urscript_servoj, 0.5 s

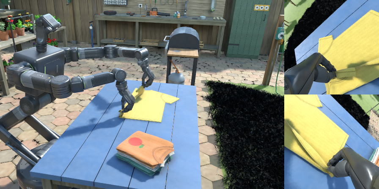R joints 99 11 -83 59 -105 83 -141, 633 -40 43, -36 -5 -93, 92 14 -36, 0, tips 14 41 124, 22 51 126, 5 51 126, -13 47 122, -27 49 109. L joints 104 32 -84 58 80 -85 34, 657 259 81, -36 -5 -93, -92 -13 37, 0, tips 15 -40 125, 22 -50 126, 6 -51 125, -12 -47 122, -27 -49 110. Torso joints 173. Base. Camera 1117 -1185 708, -28 86 -42, 95 32 2
servoj([1.7269, 0.1992, -1.4460, 1.0304, -1.8241, 1.4448, -2.4605]) # right
rq_move(255) # right
set_thumb([0.014, 0.041, 0.124]) # right
set_index([0.022, 0.051, 0.126]) # right
set_middle([0.005, 0.051, 0.126]) # right
set_ring([-0.013, 0.047, 0.122]) # right
set_little([-0.027, 0.049, 0.109]) # right
servoj([1.8082, 0.5637, -1.4721, 1.0143, 1.3891, -1.4826, 0.5893]) # left
rq_move(255) # left
set_thumb([0.015, -0.040, 0.125]) # left
set_index([0.022, -0.050, 0.126]) # left
set_middle([0.006, -0.051, 0.125]) # left
set_ring([-0.012, -0.047, 0.122]) # left
set_little([-0.027, -0.049, 0.110]) # left
set_torso([0.173])
set_base([0.000, 0.000, 0.0000])

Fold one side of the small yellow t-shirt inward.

servoj([1.7253, 0.1891, -1.4449, 1.0042, -1.8170, 1.4476, -2.4758]) # right
set_thumb([0.021, 0.082, 0.099]) # right
set_index([0.018, 0.026, 0.112]) # right
set_middle([0.005, 0.038, 0.119]) # right
set_ring([-0.013, 0.048, 0.122]) # right
servoj([1.7988, 0.5415, -1.4709, 0.9657, 1.3877, -1.4739, 0.5687]) # left
set_thumb([0.021, -0.083, 0.099]) # left
set_index([0.018, -0.025, 0.112]) # left
set_middle([0.005, -0.038, 0.118]) # left
